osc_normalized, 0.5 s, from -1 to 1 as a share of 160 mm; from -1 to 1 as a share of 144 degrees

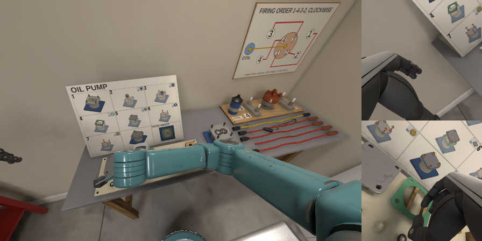R 415 60 32, 0 0 -100, 100 -9 0, 9, tips 17 30 106, 18 64 107, 6 44 74. L 399 410 150, 0 0 -100, -100 0 0, 96, tips 15 12 123, 21 -106 124, 4 -106 125. Base. Head -14 44. Camera 170 -20 480, 69 -18 -70, -25 -97 0

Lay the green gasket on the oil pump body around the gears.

[0.000, -0.005, -0.079, -0.001, -0.001, -0.001, 0.81, 0.000, 0.000, 0.000, 0.000, 0.000, 0.000, 0.000, 0.000, 0.000, 0.000, 0.000, 0.000, 0.000, 0.000, 0.000, -1.00, 0.000, 0.000, 0.000, 0.000, 0.000, 0.000, 0.000, 0.000, 0.000, 0.000, 0.000, 0.000, 0.000, 0.000]
